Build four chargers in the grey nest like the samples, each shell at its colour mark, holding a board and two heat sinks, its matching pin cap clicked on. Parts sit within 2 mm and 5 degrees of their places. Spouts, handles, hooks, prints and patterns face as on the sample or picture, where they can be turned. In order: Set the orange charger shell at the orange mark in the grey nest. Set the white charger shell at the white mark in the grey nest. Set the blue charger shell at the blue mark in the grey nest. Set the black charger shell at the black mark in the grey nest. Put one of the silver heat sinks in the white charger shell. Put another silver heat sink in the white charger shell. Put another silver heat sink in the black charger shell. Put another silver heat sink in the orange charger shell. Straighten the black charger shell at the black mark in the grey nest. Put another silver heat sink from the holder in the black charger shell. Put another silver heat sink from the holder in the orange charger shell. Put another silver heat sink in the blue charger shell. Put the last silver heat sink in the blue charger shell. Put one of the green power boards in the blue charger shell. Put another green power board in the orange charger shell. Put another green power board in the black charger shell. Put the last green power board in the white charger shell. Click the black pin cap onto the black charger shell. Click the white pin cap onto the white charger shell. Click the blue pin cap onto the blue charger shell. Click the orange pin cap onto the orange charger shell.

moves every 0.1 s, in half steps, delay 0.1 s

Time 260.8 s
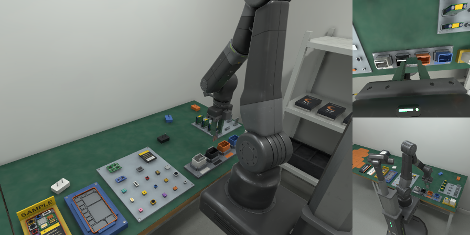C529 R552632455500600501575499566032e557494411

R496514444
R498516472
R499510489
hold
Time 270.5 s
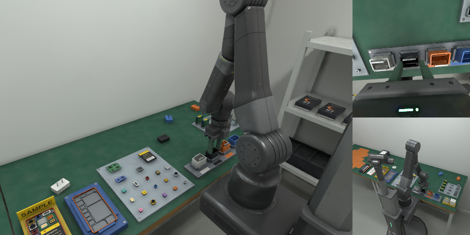C529 R551648447500600500575500566044e546500424

hold
hold
hold
hold
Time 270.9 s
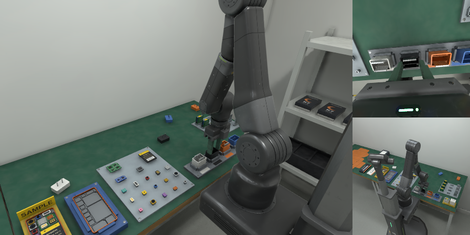C529 R551648447500600500575500566044e546500424

hold
hold
hold
R501500497
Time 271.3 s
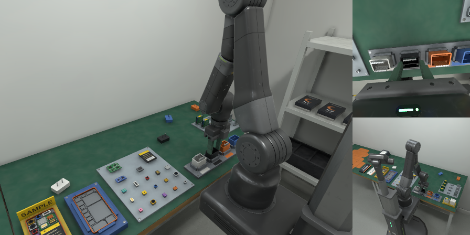C529 R551648447500600500575500566044e546500424

R501490497
R503474501
R510460517
R522458536500500500505
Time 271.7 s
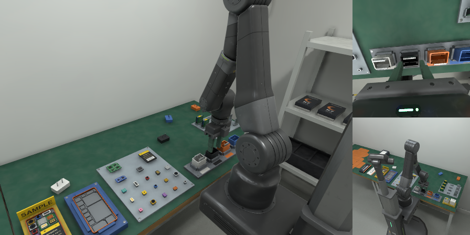C529 R551645447500600500575500566044e548498421

R537468562
R549484583
R554496594
R554500594
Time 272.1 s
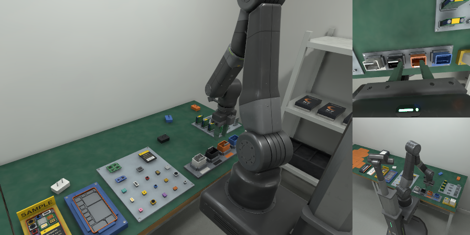C529 R560639462499600500575501566048e557497420

R554502594
R556504593
R556506593
R554504594
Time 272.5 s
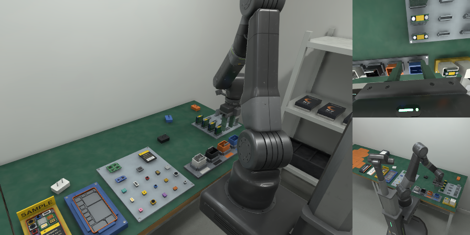C529 R572640483499600500575501566049e562501433

R553504592
R555504591
R555504591
R552504590
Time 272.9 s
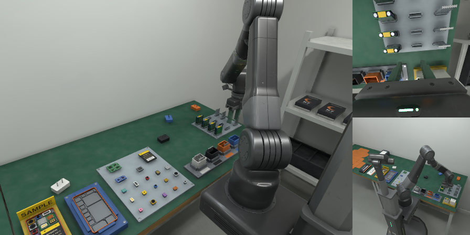C529 R584641503499600500575501566049e568509446

R550508585
R543514575
R531516550
R517516525
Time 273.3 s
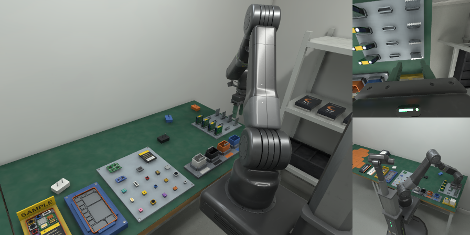C529 R594644521499600500575501566049e574518458

R506508508
R501502502502500499500
hold
hold
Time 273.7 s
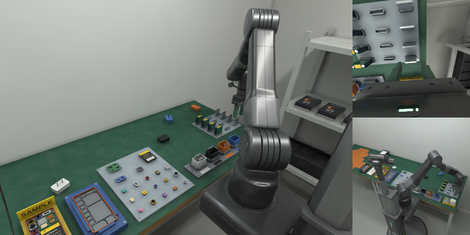C529 R595645524500600500575500566049e575521461

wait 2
R500496496
hold
R498496496
R498498496
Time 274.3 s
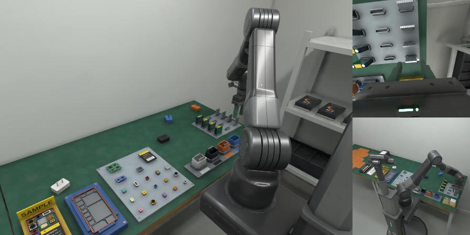C529 R595645523500600500575500566049e575521461

hold
hold
R499504498
R499512498
R499516498
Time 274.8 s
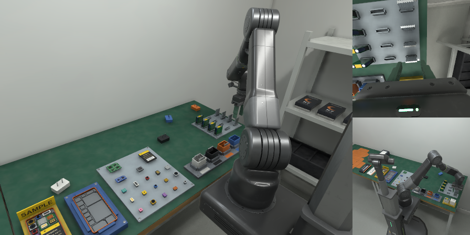C529 R595646523500600500575500566049e575521461

R499514498500500500460
R499508498500500500460
R499506498500500500460
hold
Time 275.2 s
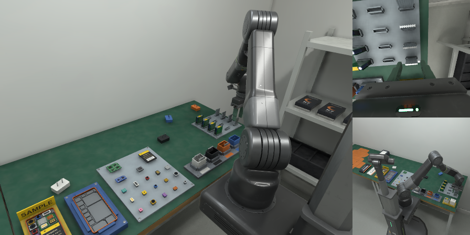C529 R595649523500600500575500566049e575523463

R499500498502500499460
R499498498502500499490
R501498497500500500490
R501498497500500500490
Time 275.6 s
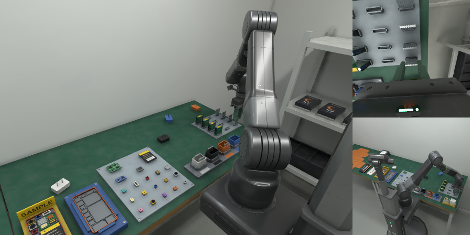C529 R595649523500600500575500566032e575523463

hold
hold
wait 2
R499484498
R497470493
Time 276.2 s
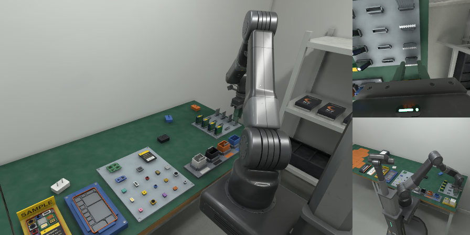C529 R595649523500600500575500566032e575523463

R487458473
R475452452
R462458430
R453472412
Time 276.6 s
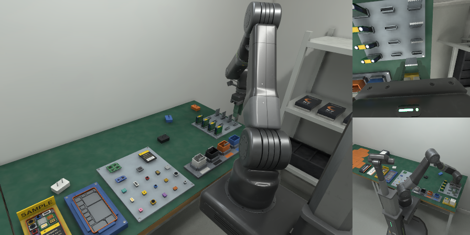C529 R591640517500600501575499566032e573516456

R449482403
R447488403
R447490403
R447490403
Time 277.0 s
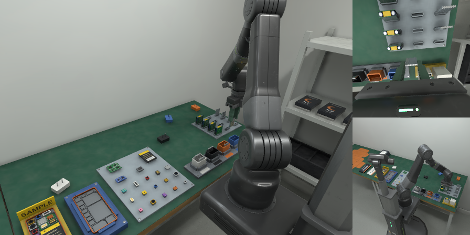C529 R580637496500600501575499566032e568506442

R449488403
R449488403
R448490405
R448490405498498501500
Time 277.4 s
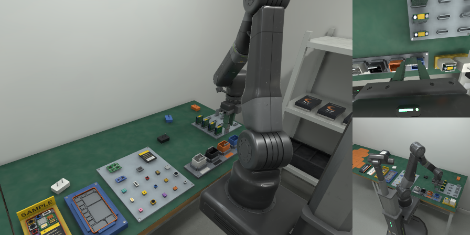C529 R568635475500600501575499566032e563499427

R447492403
R448492405
R451496412
R456502423
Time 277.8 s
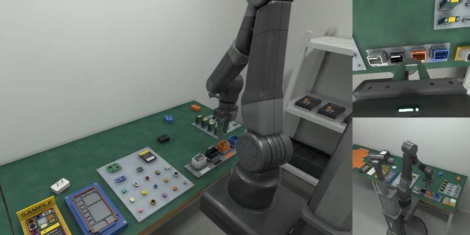C529 R557633455501600501574499567032e559494412

R470510446
R483514468
R492510488
hold
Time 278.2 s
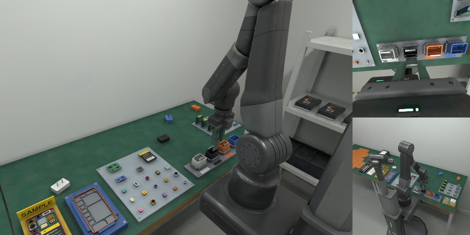C529 R552635444500600500574500567032e557493406

R500500500
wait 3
R500500500
R501502502
hold
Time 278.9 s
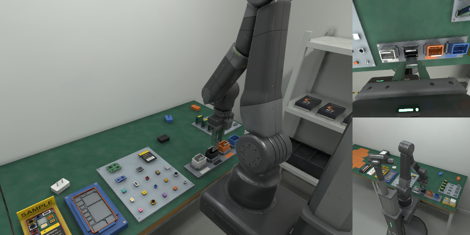C529 R552636444500600500574500567032e557493406

hold
hold
R500504500
R500510500501500502500
R500514500
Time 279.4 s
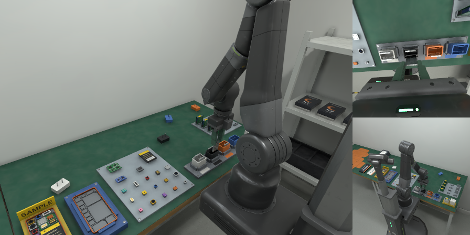C529 R552636445500600500574500567032e556493407

R500516500
R499520498
R499524498
R500528500
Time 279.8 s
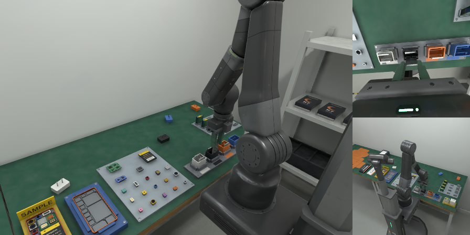C529 R552640445499600500574500567032e553495412

R500530500
R500526500
R500520500
R502512499
